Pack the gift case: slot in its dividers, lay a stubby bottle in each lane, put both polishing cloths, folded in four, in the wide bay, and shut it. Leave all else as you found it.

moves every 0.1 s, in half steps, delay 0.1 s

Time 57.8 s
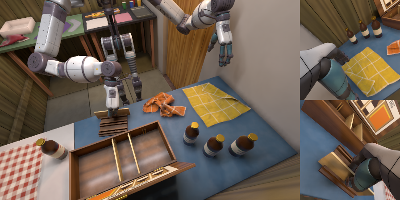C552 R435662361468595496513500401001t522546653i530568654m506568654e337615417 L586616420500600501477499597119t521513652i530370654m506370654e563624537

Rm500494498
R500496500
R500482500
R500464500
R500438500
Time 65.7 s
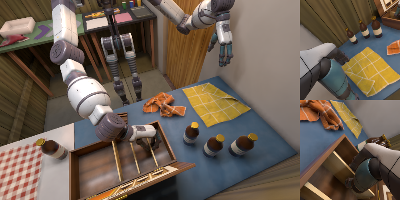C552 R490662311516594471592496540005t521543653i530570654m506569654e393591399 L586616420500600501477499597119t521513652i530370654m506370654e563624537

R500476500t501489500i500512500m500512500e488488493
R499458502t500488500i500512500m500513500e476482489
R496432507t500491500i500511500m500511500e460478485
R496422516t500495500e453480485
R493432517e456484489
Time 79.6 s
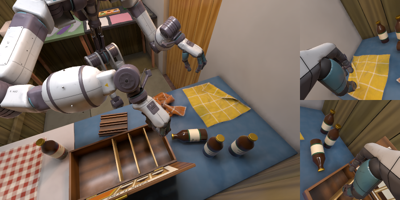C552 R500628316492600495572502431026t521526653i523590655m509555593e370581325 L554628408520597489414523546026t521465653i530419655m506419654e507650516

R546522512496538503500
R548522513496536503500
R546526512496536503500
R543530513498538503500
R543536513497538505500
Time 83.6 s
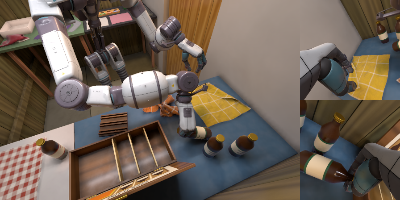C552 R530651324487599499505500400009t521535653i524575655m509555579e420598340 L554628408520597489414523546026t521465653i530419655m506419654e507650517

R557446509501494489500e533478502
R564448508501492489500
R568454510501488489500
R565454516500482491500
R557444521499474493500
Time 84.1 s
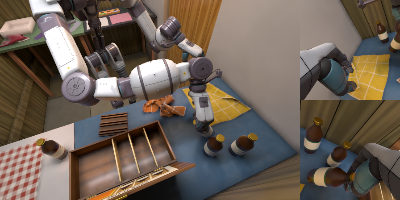C552 R547637327495600500513500401009t521535653i524575655m509555579e430592342 L554628408520597489414523546026t521465653i530419655m506419654e507650517

R538424526500468496500e509462489
R517406530501464498500e494454478
R501400531501462498500e483456472
R491412532501462498500e474466472
R470430529501462498500e454476467
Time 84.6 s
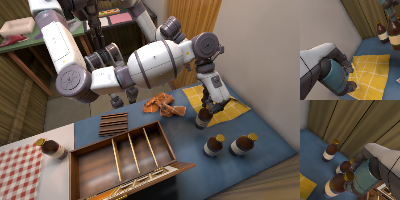C552 R554616334497600498543500410009t521535653i524574655m509555579e432582339 L554628408520597489414523546026t521465653i530419655m506419654e507650517

R448446528500462500500e435484464
R419468526502462501500e410498461
R399486526502464501500e393506463
R391494523503464499500e382506466
R389498523502464501500e377502470
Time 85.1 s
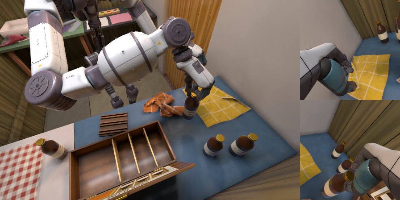C552 R536607342498600496572499430009t521535653i524574655m509555579e413579329 L554628408520597489414523546026t521465653i530419655m506419654e507650517

R389500518502464501500e374498475
R390500512502464501500e371492480
R393498499503462502500e369484488
R395500487503462502500e368478495
R400498474502462501500e369472500
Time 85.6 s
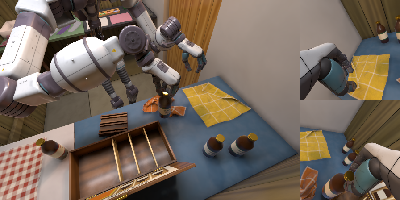C552 R507607344499600495591499459009t521535653i524574655m509555579e380578324 L554628408520597489414523546026t521465653i530419655m506419654e507650517

R402504466502462501500e373470507
R408502455502462501500e380466510
R411502446502464501500t504518495i503483494e388464515
R414504436502464501500e400464519
R417500428502462501500
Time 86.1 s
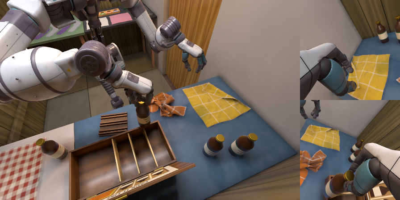C552 R483608333500600494600499493009t521535653i524574655m509555579e347570325 L554629408520597489414522546026t521465653i530419655m506419654e507650517

R419502423502462501500
R425506421502464501500
R435502424500468500500
R443502434500472500500
R456500452499478502500
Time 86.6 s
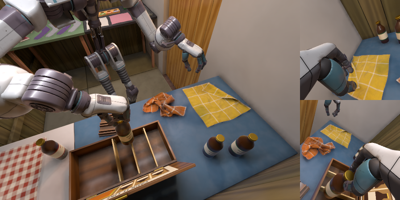C552 R463610314502600495597499526009t523535653i524574655m509555579e329564331 L554628408520597489414523546026t521465653i530419655m506419654e507650517

R469498469499486502500
R485498485
R496498495501498503500
hold
hold
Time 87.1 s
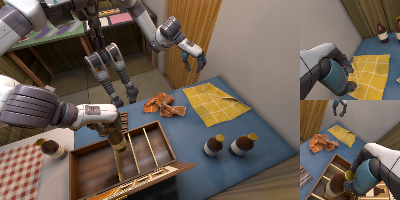C552 R458610308502600495594500535009t523535653i524574655m509555579e327563331 L554628408520597489414523546026t521465653i530419655m506419654e507650517

R498504515
R496514528t501518495
R494526531
R494536527e487498507
R497550517e493502505
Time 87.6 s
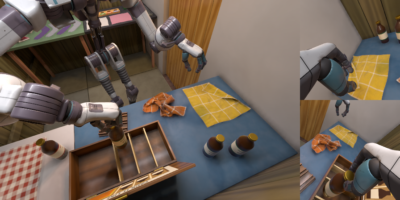C552 R457615313502600495594500535009t522535653i524574655m509555579e325564332 L554628408520597489414523546026t521465653i530419655m506419654e507650517

R499560506
R500564500
R501554494
R503540490
R506526485
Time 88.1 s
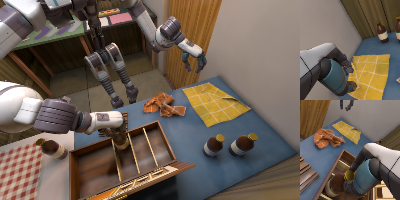C552 R457630313502600495594500535009t522535653i524574655m509555579e325567333 L554628408520597489414523546026t521465653i530419655m506419654e507650517

R510510469
R514506455502500501500
R519504446
R521506443502500501500
R518510444e537512487
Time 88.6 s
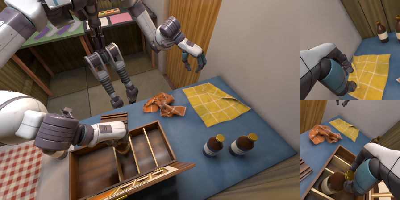C552 R461632303502600497594500535008t522536653i524574655m509555579e331571331 L554628408520597489414523546026t521465653i530419655m506419654e507650517

R517516445e535510487
R516518447
R515522449
R517524450t502517495i503483494
R515528453
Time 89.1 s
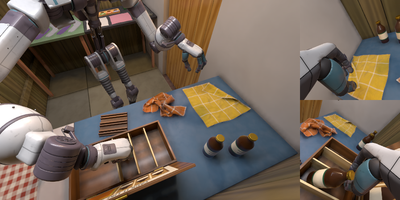C552 R465637289502600497594499535006t522538652i524573654m509555579e341575328 L554628408520597489414523546026t521465653i530419655m506419654e507650516

R513534461
R509536468499500502500
R504540481501500503500
R500544496502500501500
R498546503502500501500i501492498
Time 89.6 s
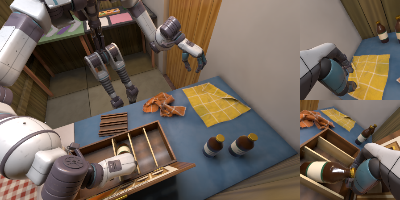C552 R468646280501600499594500535000t522547650i526564652m509555579e350580327 L554628408520597489414523546026t521465653i530419655m506419654e507650516

R497544505502500501500t501508498e505512503
R497536505i501491497e505508503
R497536505t501509498i502490496e503510504
R498522503i502489496
R499514502t501510497
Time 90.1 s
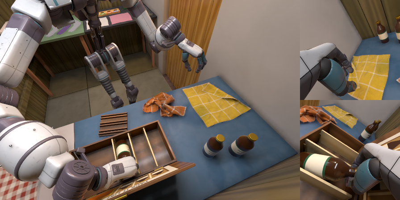C552 R468656281500600500594500535000t522547651i526562652m509556579e352584328 L554628408520597489414523546026t521465653i530419655m506419654e507650517

R499506502i501489496
R499502502500500500500t501511497i501488496
hold
R499500502t501512496i502488495
Rt501513496i502487495
R497504505
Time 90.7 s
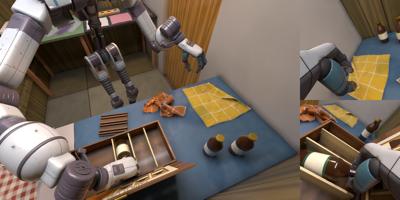C552 R468658281500600500594500534000t522547651i526562653m509556578e352584329 L554628408520597489414523546026t521465653i530419655m506419654e507650517

R498506508
R497508510
R495508509t502514495i503486494
R495508509
R496508507
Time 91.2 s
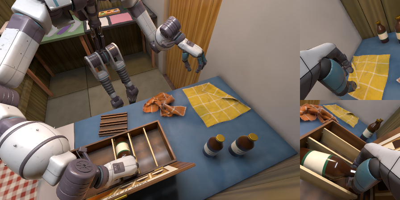C552 R467660283500600500594500534000t522547651i526562653m509556578e351585329 L554628408520597489414523546026t521465653i530419655m506419654e507650517

R497504505
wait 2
R496502503t501510497i500490496
Rt500503499i500497499
R497500501t500499500i501500500
R499496502i501500500
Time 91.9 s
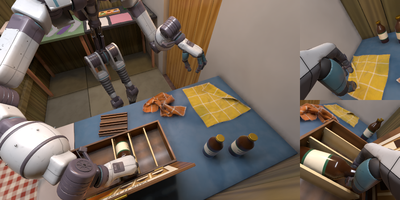C552 R467661283500600501594500534000t522547652i527562653m509556578e351585329 L554628408520597489414523546026t521465653i530419655m506419654e507650517

R499494502t500499500i500500499
R500492500i500501500
R501490498t500497500i500503500
R501490498t500492500i499511500m500499504
R499490497t500485501i498519500m500499505
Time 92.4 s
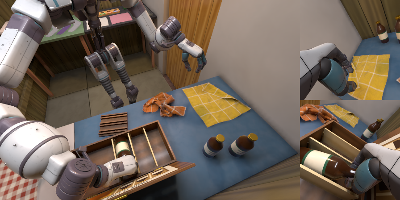C552 R467659283500600500594500535000t522544652i528565654m509556579e351585329 L554628408520597489414523546026t521465653i530419655m506419654e507650517

R500492500t499481501i496524500m500500508
R500490500t499478500i495524499m500500508
R502490501t499476500i494526499m500500508
R500486504t499476500i493523499m500500506
R499480506t499477500i493522500
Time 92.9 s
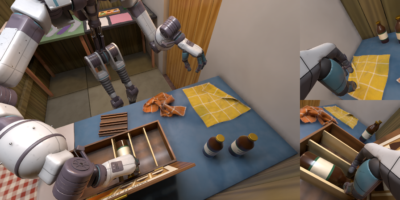C552 R467656283501600500594499535019t522530651i523584652m509554589e350584329 L554628408520597489414523546026t521465653i530419655m506419654e507650517

R496464511t500478501i494520501
R495444518i494520502
R491450520t500492502i497504502e479472497
R495462518t500511501i501488501
R496478507t500516501i502484501
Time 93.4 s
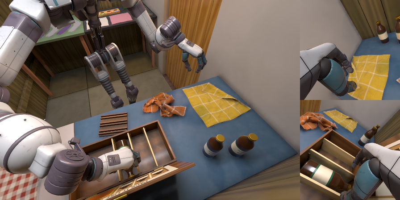C552 R466646287500600500594500535053t521507652i520607654m509555592e346579328 L554628408520597489414523546026t521465653i530419655m506419654e507650517

Rt500515500
Rt500509500i501494500
hold
hold
R517490507498500499500
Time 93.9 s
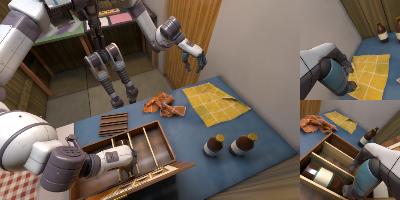C552 R465643287500600500594500535028t521525653i522591655m509555592e345578328 L554628408520597489414523546026t521465653i530419655m506419654e507650517

R535480515496502500500
R555466524494504499500
R569456532492504498500
R579450535490504497500
R583450535490504497500e546490487
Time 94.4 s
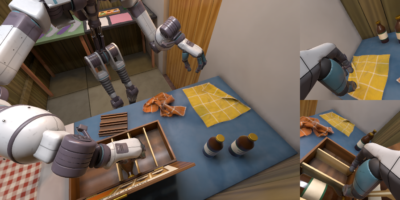C552 R476637292501600496595500533027t521525653i522591655m509555592e349577327 L554628408520597489414523546026t521465653i530419655m506419654e507650517

R586452535490506497500e552488485
R589454534490506497500
R591460530490504497500
R593460527489504496500
R595468523489506496500
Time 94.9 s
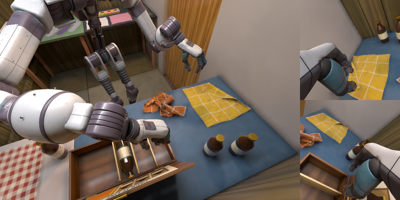C552 R500624300503599487596501528027t521525653i522591655m509555592e365576323 L554628408520597489414523546026t521465653i530419655m506419654e507650517

R597474520489506496500
R599480516490506497500e588494499
R602484511489504496500e590492502
R603492505489504496500
R604498503489506496500
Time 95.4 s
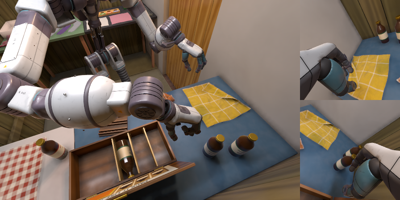C552 R526617305505597477597501523027t521525653i522591655m509555592e388575323 L554628408520597489414523546026t521465653i530419655m506419654e507650517

R603502500489506496500
R603506500489506496500
R595520503490504497500
R585532504492502498500
R562536505e558506523
